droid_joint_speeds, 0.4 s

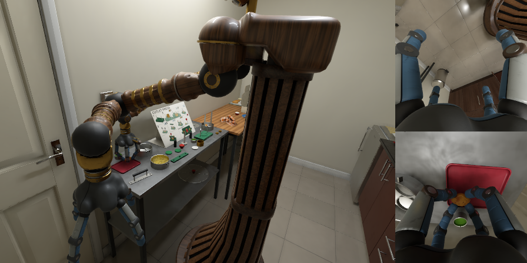R joints 19 72 -110 78 75 -67 29, 691 -17 36, 0 0 -100, 81 59 0, 35, tips 0 -28 178, 26 0 178, 0 27 178, -27 0 178. L joints -6 70 99 133 -70 -97 -37, 289 588 239, 0 0 -100, 0 -100 0, 195, tips 0 110 179, 110 0 179, 0 -110 179, -110 0 179. Torso joints 504. Base. Camera -58 900 731, 27 -88 -40, -94 -32 6

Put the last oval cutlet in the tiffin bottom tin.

[0.04, 0.10, 0.03, 0.13, 0.05, -0.07, 0.05, 0.83, 0.000, 0.000, 0.000, 0.000, 0.000, 0.000, 0.000, 0.000, 0.000, 0.000, 0.000, 0.000, 0.00, 0.00, 0.00, 0.00, 0.00, 0.00, 0.00, 0.00, 0.000, 0.000, 0.000, 0.000, 0.000, 0.000, 0.000, 0.000, 0.000, 0.000, 0.000, 0.000, -0.002, 0.000, 0.000, 0.000]
